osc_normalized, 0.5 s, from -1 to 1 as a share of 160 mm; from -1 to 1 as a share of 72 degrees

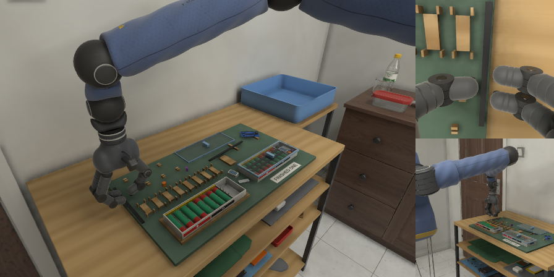R 807 100 43, -1 -1 -100, 6 100 -1, 13, tips 0 -19 158, 15 18 161, -15 17 160. Base. Camera 288 308 520, 61 -61 -50, -70 -71 1

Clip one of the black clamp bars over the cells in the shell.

[0.020, 0.002, -0.140, 0.001, 0.002, 0.007, 0.82, 0.000, 0.000, 0.000, 0.000, 0.000, 0.000, 0.000, 0.000, 0.000, 0.000, 0.000, 0.000]
